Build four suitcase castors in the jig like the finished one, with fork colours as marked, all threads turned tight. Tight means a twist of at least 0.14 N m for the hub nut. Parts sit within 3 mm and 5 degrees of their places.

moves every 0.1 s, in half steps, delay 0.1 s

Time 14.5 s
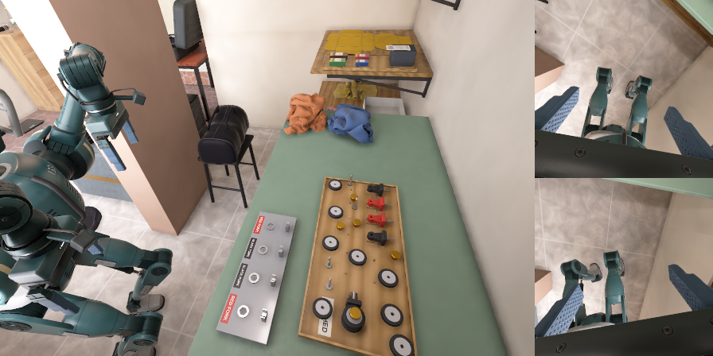C543 R405617302500600501512501401110e356569246 L402601381500600500513500401110e363559443

hold
R500496500 L500496500
R500488500e500488500 L500488500e500488500
R500474500e500472500 L500474500e500472500
R500462500e500460500 L500462500e500460500
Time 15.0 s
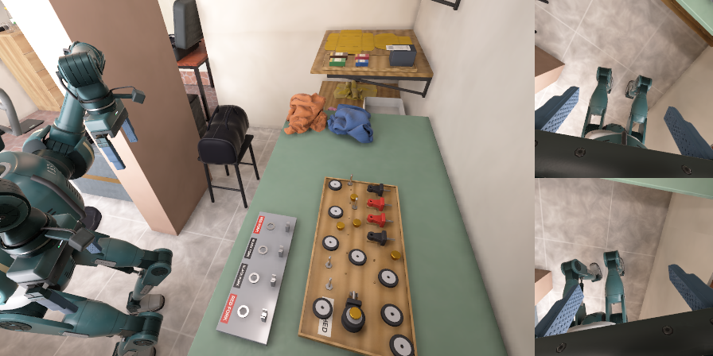C543 R405615302500600501512501401110e355566246 L402598381500600500513500401110e363556442

R500452500e500456500 L500452500e500456500
R500446500e499454502 L500446500e499454497
R500450500e499454502 L500450500e499456497
R500456500e500456500 L500456500e500458500
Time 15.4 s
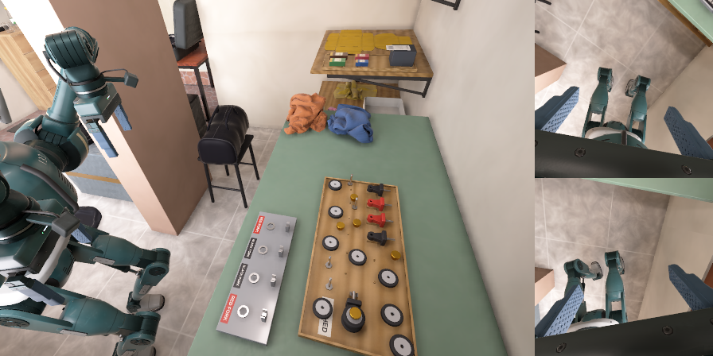C543 R405605302501600501512501401110e355559247 L402588381500600501513500401110e363549442

R500458500e500458500 L500458500e500458500
R500458500e500458500 L500458500e500458500
R500458500e500458500 L500456500e500458500
R500458500e500458500 L500456500e500458500
